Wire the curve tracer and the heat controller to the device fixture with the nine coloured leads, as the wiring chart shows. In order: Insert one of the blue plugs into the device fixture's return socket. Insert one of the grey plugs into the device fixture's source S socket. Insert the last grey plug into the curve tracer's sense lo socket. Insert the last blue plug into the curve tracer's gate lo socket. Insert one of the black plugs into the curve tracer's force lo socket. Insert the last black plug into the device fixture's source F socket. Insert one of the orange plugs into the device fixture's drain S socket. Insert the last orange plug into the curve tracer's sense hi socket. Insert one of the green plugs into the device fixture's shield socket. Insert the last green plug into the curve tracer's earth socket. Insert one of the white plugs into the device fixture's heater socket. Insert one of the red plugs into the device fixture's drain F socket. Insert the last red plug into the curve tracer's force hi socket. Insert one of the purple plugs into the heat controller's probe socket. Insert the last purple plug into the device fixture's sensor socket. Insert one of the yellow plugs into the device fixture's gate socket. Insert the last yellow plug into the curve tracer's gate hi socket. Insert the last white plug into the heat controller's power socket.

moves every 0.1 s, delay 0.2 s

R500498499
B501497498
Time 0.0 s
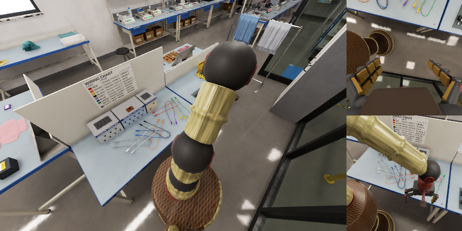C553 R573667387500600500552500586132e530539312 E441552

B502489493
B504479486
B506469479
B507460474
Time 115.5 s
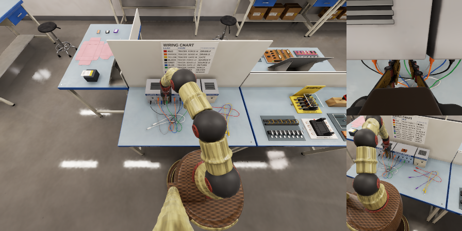C564 R484744406499600501600501504026e511595335 E500563

R480494465499470500500
R478498468499464500500
R478499469499462500500
R479498469499462500500
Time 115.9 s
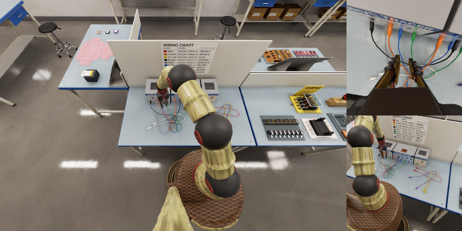C564 R477739391500600501592500539026e506588329 E500563

R480499468500462500500
R479499469500462500500
R479501469500462500500
R478503469500463500500
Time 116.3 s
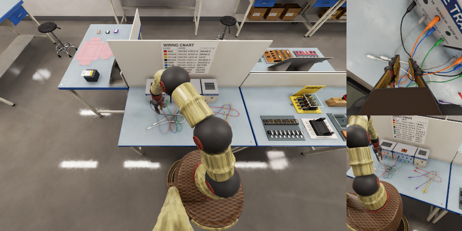C564 R468739378500600501556499583026e500585322 E500563

R479504470500463500500
R479507470499462500500
R480510470499462500500
R481513471500467500500
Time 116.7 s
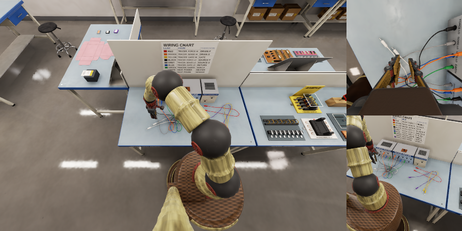C564 R458741365500600501503499600026e493585317 E500563

R482514473500475500500
R485513478500485501500
R490510485500494501500
R496506491
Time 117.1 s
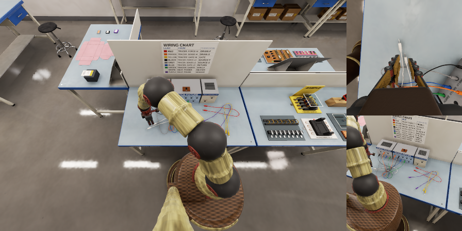C564 R450748354501600500460500591026e486589313 E500563

R499502496
R501499499
hold
hold
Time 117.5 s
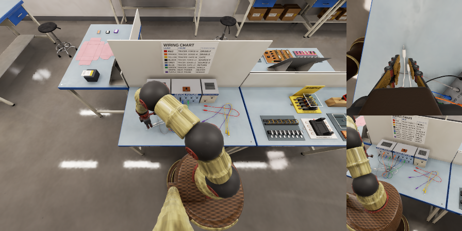C564 R448751351500600500457500590026e485591312 E500563

R502507499500500500495
R503518499
R504526498
R503527499
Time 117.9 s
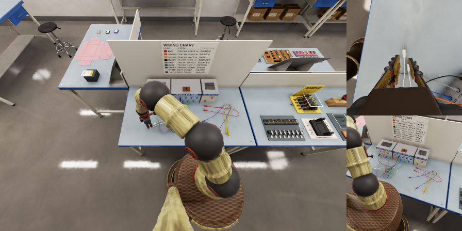C564 R448753351500600500457500590026e484594314 E500563

R503523498
R502515498
R501506499
hold
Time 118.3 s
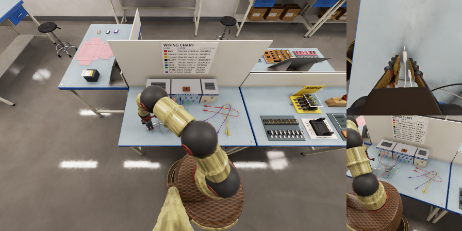C564 R449764351500600500457501590026e482602315 E500563

R502501499500500500477
hold
hold
R501500498
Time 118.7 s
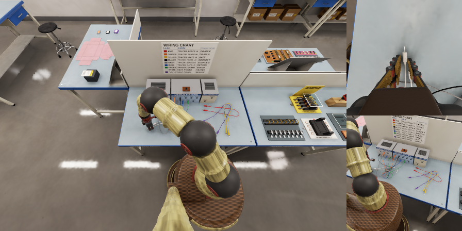C563 R448765351500600500457500590016e482603316 E500563

hold
hold
hold
hold
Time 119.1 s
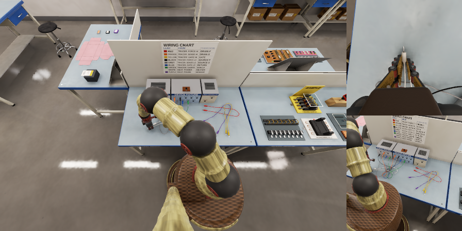C564 R448765351500600500457500590011e482603316 E500563

hold
hold
R502487499
R504474500
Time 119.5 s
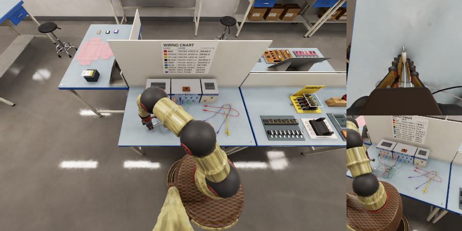C564 R448765351500600500457500590011e482603316 E500563

R512460504500504501500
R523454507500509500500
R532456512500516500500
R538463515499522500500
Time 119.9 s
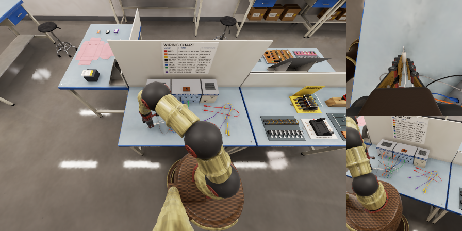C564 R454751352499600500463499593011e489590314 E500563

R543473517499526500500
R546480519500527499500
R549487519500528499500
R551491518500528499500
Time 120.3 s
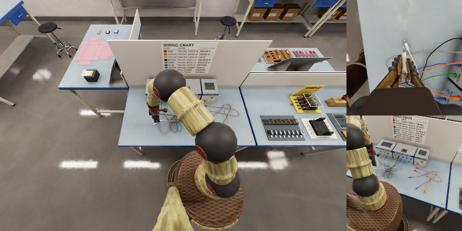C564 R471739360499600500498500600011e501579316 E500563

R552495518500528499500
R551498518500528499500
R551498518500527500500
R551498518500527500500
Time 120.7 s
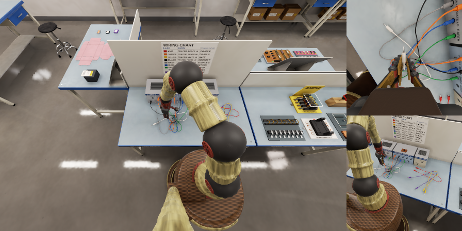C564 R492737368499600500539500592011e514576321 E500563

R551498519501528499500
R551499519501528499500
R551499518500527499500
R550498518500527499500
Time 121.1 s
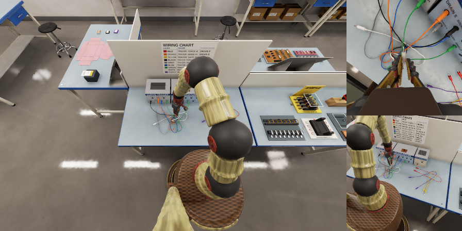C564 R513737376499600501573501568011e527577326 E500563

R550499519501527499500
R551500519501527499500
R550505519500527500500
R546511520500526500500
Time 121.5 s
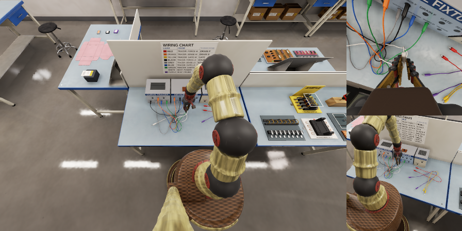C564 R535738384499600501594501534011e540578330 E500563

R534526517500520499500
R520538516501514499500
R507539520501507499500
R501530526
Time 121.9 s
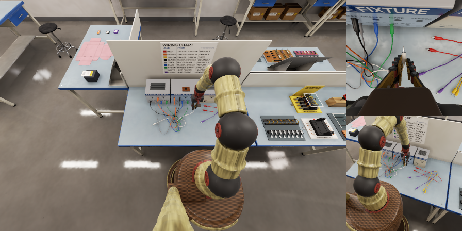C564 R549749393499600500600501503011e548590337 E500563

R499517524
R500507516502500500500
R500499508
hold
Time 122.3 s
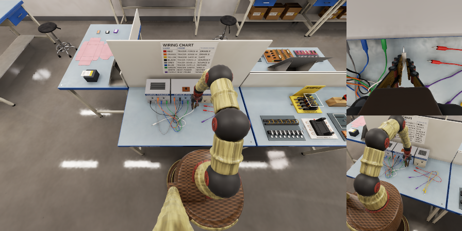C564 R550758402500600501600500501011e549601342 E500563

hold
R501499499
hold
hold
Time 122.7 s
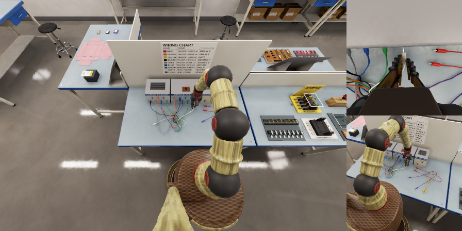C564 R549758403500600502600500501011e549601343 E500563

R501498504
R501498508
R500498509
R500498508
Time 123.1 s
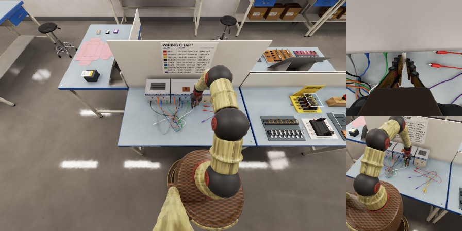C564 R550758405500600501600500501011e549602344 E500563

R501497507
R501498506
R501498507
hold
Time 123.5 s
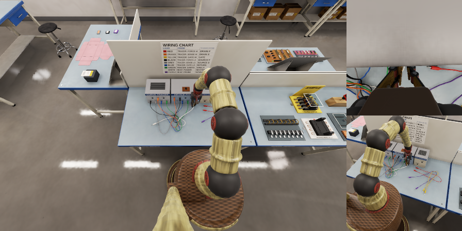C564 R549758408500600501600500501011e549604345 E500563

hold
hold
R501497507
R500496512
R500495515
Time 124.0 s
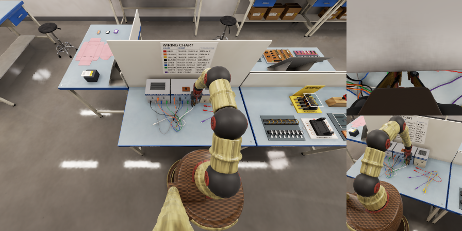C564 R549758409500600501600500501011e549605345 E500563

R500494516
R501496511
R501498503503500500500
R501499499
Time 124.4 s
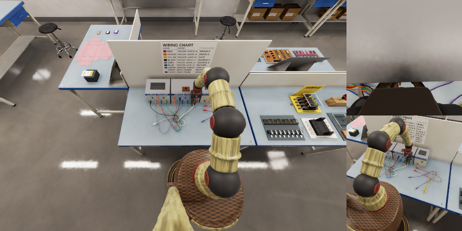C563 R549758412500600499600500501011e548607347 E500563

hold
hold
R500499499501500500515
hold
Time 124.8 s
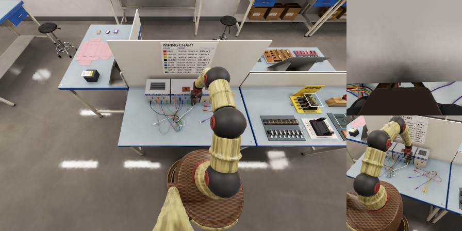C564 R549758411500600501600500501011e549606346 E500563

hold
hold
hold
R501498499
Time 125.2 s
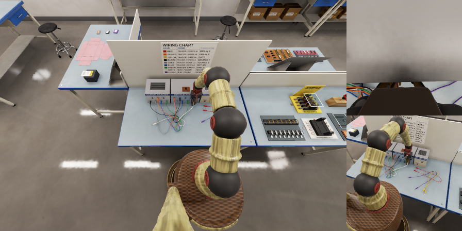C564 R549758411500600501600500501014e548605345 E500563

hold
hold
R501492496
R501481494
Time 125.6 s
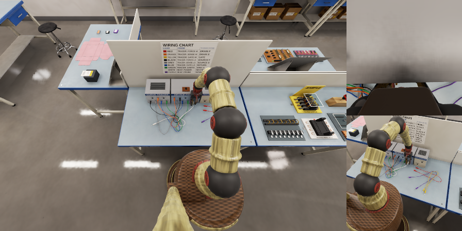C564 R549758411500600501600500501026e548605345 E500563

R501470486500499500500
R502464473500496500500
R508467472499485499500
R517475485500470497500
